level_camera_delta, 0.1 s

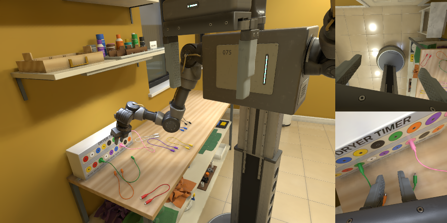R -336 562 980, -38 87 30, 65 2 76, 27. L 51 76 289, 0 100 0, -73 0 69, 110. Base. Camera 717, -3 38 93, 100 8 0

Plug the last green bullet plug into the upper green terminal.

R541519524487511485500 L501499500500500500500 B500500500
